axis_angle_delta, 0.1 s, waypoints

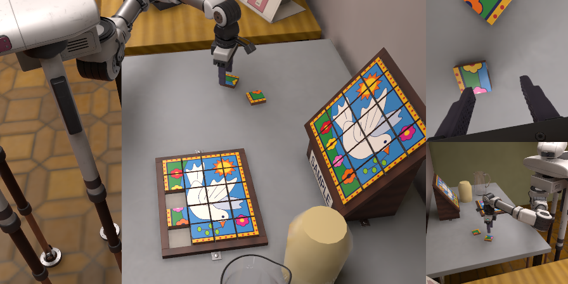R 616 -70 63, 0 0 -100, -71 -71 0, 59. Base. Camera 89 -1083 960, 29 62 -73, 90 -43 -1

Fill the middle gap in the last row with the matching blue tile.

position: 1.6 1.6 -0.4; rotation: 0.40 -0.32 0.86 0.9; gripper: 6.0
base: -0.1 0.0 0.0
